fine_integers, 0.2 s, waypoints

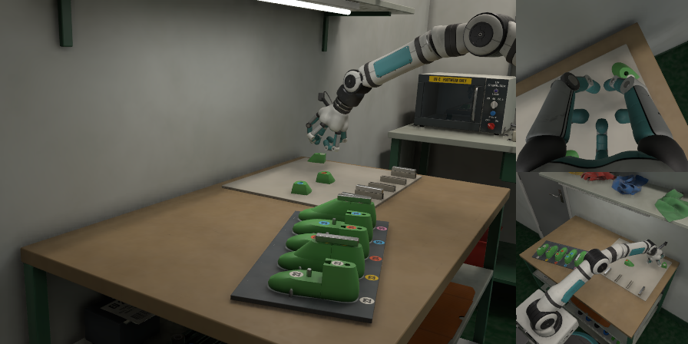R 882 -219 80, 54 -12 -83, -83 -21 -51, 32, tips 0 -18 141, 18 -6 147, 16 22 109, -16 22 108, -26 -9 108. Base. Camera 135 1314 385, 52 -82 -23, -84 -54 3
88160,-21868,8007,-21263,17781,-7481,3235,0,-1832,14106,1775,-580,14706,1606,2203,10860,-1595,2172,10840,-2579,-857,10848,0,0,0

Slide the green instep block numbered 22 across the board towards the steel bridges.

90483,-25726,7795,-20706,18224,-8037,3211,0,-1711,13982,1768,-567,14708,1569,2189,10901,-1610,2174,10848,-2575,-853,10922,-10,-11,0
